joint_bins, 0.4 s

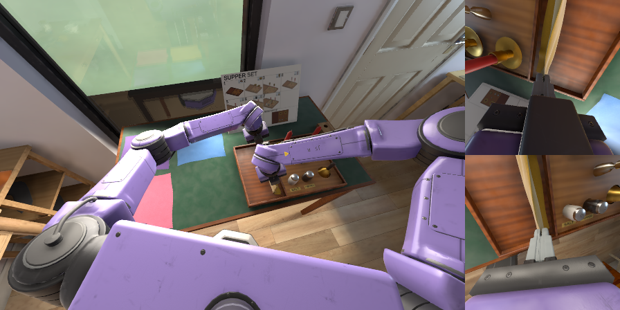R joints 110 22 55 119 61 89 45, 391 -109 103, 11 -29 -95, 36 -88 32, 2. L joints 68 15 103 78 45 87 56, 558 -40 104, 12 -29 -95, -35 88 -32, 2. Torso joints 768. Base. Head 10 58. Camera 118 12 689, 52 9 -85, 17 -99 0

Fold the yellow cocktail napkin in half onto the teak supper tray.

119 111 128 120 123 130 140 7 118 142 130 142 128 118 130 8 128 128 128 128 128 128
